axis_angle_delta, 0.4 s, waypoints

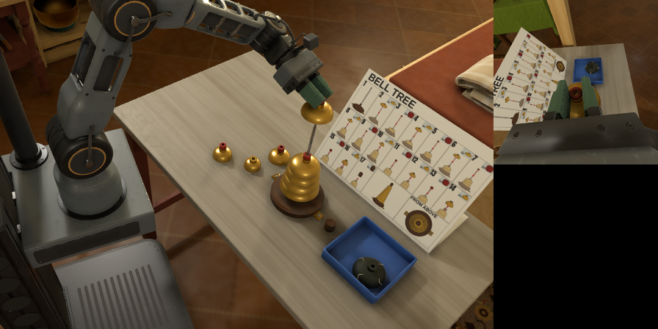R 573 -107 1097, 38 -82 -43, -91 -42 0, 21. Base. Camera 54 -736 1734, 33 58 -74, 91 -41 8

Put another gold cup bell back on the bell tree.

position: 0.3 -0.1 -3.9; rotation: -0.49 -0.54 0.69 0.2; gripper: 1.2
base: 0.0 0.0 0.0
